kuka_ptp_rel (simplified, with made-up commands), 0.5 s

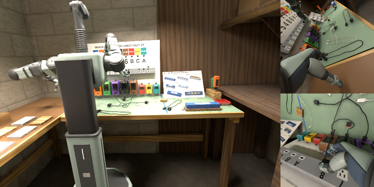R joints 134 -13 25 99 58 -5 -129, 570 -220 287, 67 -74 -1, 0 1 -100, 27, tips 13 20 104, 20 59 105, 6 60 105, -8 35 50. L joints 140 103 52 113 79 -24 -137, 333 381 174, 0 -1 -100, -43 90 -1, 81, tips 13 10 103, 18 -89 104, 3 -90 105, -11 -90 102. Torso joints 828. Base. Camera -905 -416 447, 97 6 -25, 4 -100 -5

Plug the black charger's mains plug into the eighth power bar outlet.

R: PTP_REL {A1 -0.16, A2 -0.44, A3 -0.17, A4 0.19, A5 0.12, A6 0.31, A7 -0.06}
R: GRIP(17.9)
R: SET_thumb({thumb_x -0.2, thumb_y 4.0, thumb_z -0.1})
R: SET_index({index_x 0.1, index_y -4.8, index_z -0.1})
R: SET_middle({middle_x -1.0, middle_y -4.3, middle_z 0.0})
R: SET_ring({ring_x 0.0, ring_y -0.9, ring_z 3.0})
L: PTP_REL {A1 0.01, A2 0.11, A3 0.11, A4 0.12, A5 0.11, A6 0.03, A7 0.03}
